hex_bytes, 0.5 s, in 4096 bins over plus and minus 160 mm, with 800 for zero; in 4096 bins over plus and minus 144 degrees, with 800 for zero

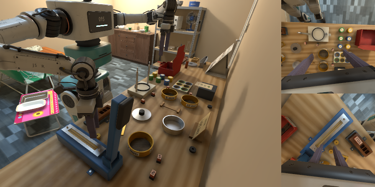R -160 420 393, 0 100 0, -7 0 100, 44. L 165 229 927, 0 100 0, 38 0 92, 128. Base. Camera 524, 3 52 85, 100 -5 0

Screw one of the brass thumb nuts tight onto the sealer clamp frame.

5E48EA881802800594A8E800800800800800800000800800800
